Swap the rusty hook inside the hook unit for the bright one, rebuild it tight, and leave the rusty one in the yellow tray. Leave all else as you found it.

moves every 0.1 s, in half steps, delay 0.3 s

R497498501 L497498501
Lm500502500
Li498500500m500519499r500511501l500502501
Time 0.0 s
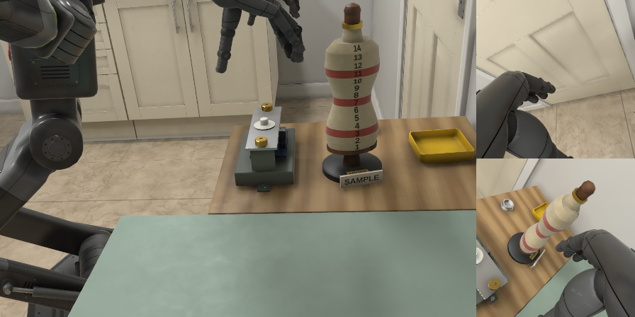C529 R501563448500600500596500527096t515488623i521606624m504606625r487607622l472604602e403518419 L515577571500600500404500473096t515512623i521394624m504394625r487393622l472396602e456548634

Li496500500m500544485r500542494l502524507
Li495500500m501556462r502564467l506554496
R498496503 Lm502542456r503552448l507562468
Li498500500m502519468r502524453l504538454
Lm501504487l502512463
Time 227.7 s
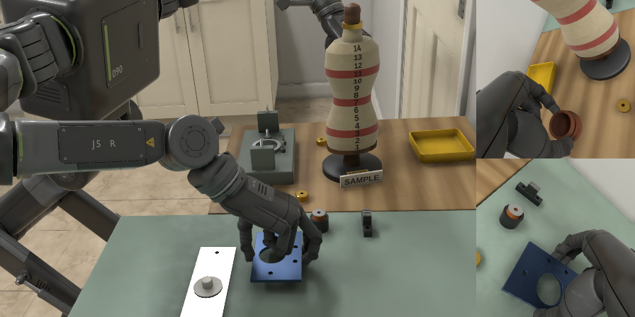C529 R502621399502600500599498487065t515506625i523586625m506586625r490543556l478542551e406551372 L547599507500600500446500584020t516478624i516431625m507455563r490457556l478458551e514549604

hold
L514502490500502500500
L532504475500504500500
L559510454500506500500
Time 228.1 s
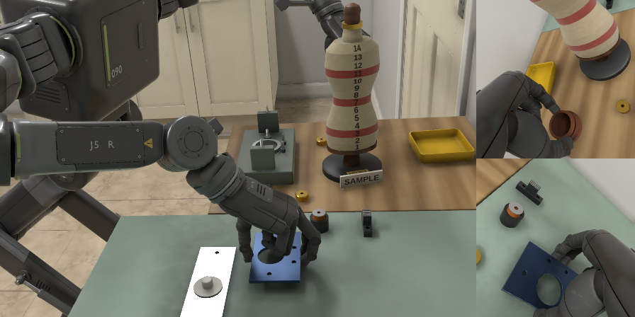C529 R501621399502600500599498487065t515506625i523586625m506586625r490543556l478542551e406551372 L546599506500600500446500584020t516478624i516431625m507455563r490457556l478458551e514549604

L576514441500508500500
L587518432500510500500
L589518428498512499500e539512407
L590516427499512497500e534512399
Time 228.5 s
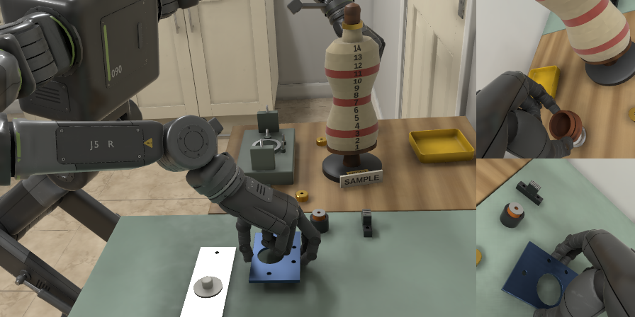C529 R501621399502600500599498487065t515506625i523586625m506586625r490543556l478542551e406551372 L556601499499600500449500586020t516478624i516431625m507455563r490457556l478458551e519550595

L592516428499512497500e530518391
L591516429499510497500e523524383
L585518435498510499500e516528380
L567520450498508499500
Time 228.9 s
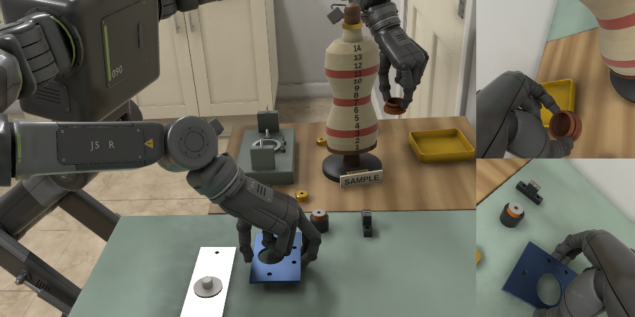C529 R501621399502600500599498487065t515506625i523586625m506586625r490543556l478542551e406551372 L573605485500600500456500590020t516478624i516431625m507455563r490457556l478458551e526553576

L545522465
L524516484499502497500
hold
hold
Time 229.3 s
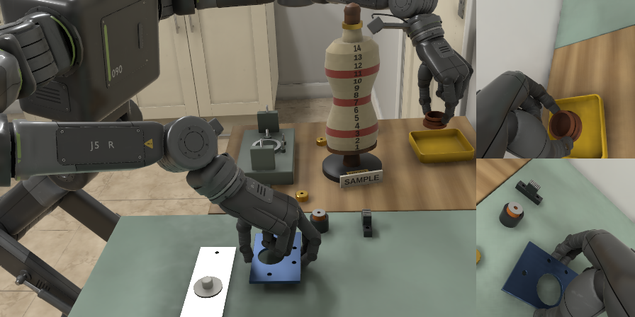C529 R501621398502600500599498487065t515506625i523586625m506586625r490543556l478542551e406551372 L587609475499600500461500592020t516478624i516431625m507455563r490457556l478458551e528558557

Rt503524498i499488500
hold
L499508502
L498524503
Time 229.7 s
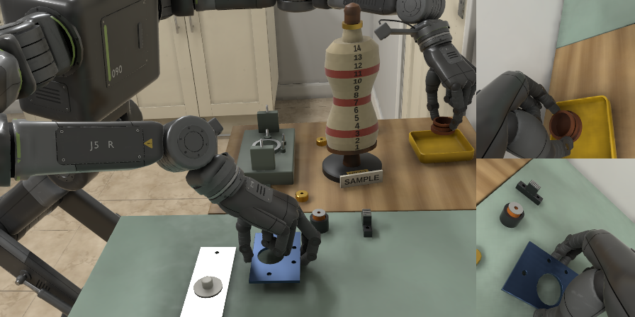C529 R501621399502600500599498487065t515506625i523586625m506586625r490543556l478542551e406551372 L588610474500600500461500592020t516478624i516431625m507455563r490457556l478458551e528558555

Rt500525497 L498540503
L498542503
L499534502
L497522501
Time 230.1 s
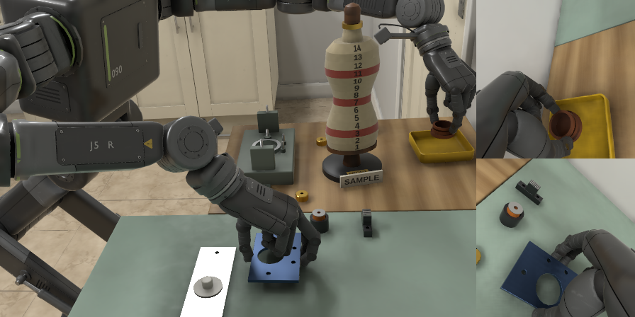C529 R501621398502600500599498487065t517506625i523586626m506586625r490543556l478542551e406551372 L588615474500600500461500592020t516478624i516431625m507455563r490457556l478458551e528561555

L497510501t501493499i501507499
L498504503t499500500i500501500
Lt500501500i500499500
Lt500502500i500499500
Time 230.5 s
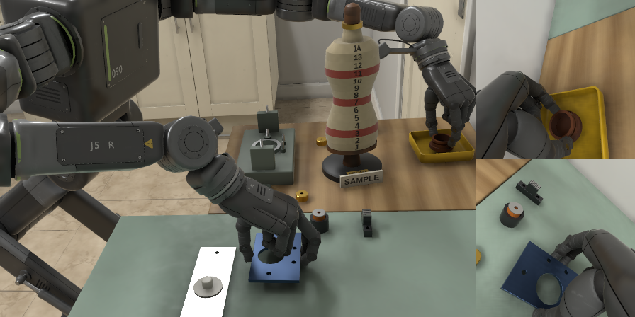C529 R501621398502600500599498487065t516506624i523586626m506586625r490543556l478542551e406551372 L588620474500600500461500592021t516478624i516430626m507455563r490457556l478458551e528564554

Rt499524497m500488498 L499498502t500502500i500498500
Lt500502500i500497500
Lt500507500i500491500m500501504r500502503l501502502
L498498503t500506500m500501506r500501503l500501503
Lt500504500m500500506r500502506l501502505
